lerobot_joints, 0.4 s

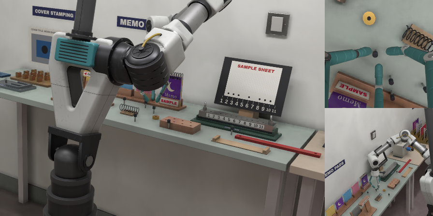R joints 134 8 -130 87 -50 63 148, 554 65 66, 0 0 -100, 2 100 0, 30, tips 0 -22 200, 18 11 199, -18 11 200. Torso joints 214. Base. Camera -949 -852 530, 83 48 -27, 52 -85 7
{"j1.pos": 134.5, "j2.pos": 7.7, "j3.pos": -130.5, "j4.pos": 86.8, "j5.pos": -49.8, "j6.pos": 63.2, "j7.pos": 147.6, "grip.pos": 17, "thumb_x.pos": 0.0, "thumb_y.pos": -21.8, "thumb_z.pos": 199.5, "index_x.pos": 18.4, "index_y.pos": 11.0, "index_z.pos": 199.2, "middle_x.pos": -18.3, "middle_y.pos": 10.5, "middle_z.pos": 199.5, "t1.pos": 214.5, "forward.pos": 0.0, "left.pos": 0.0, "turn_left.pos": 0.0}

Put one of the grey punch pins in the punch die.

{"j1.pos": 132.0, "j2.pos": 7.2, "j3.pos": -131.6, "j4.pos": 85.2, "j5.pos": -50.9, "j6.pos": 61.7, "j7.pos": 146.8, "grip.pos": 11, "thumb_x.pos": 0.0, "thumb_y.pos": -19.5, "thumb_z.pos": 199.3, "index_x.pos": 17.1, "index_y.pos": 9.6, "index_z.pos": 199.0, "middle_x.pos": -15.2, "middle_y.pos": 8.7, "middle_z.pos": 199.3, "t1.pos": 214.4, "forward.pos": -0.1, "left.pos": -0.1, "turn_left.pos": 0.0}
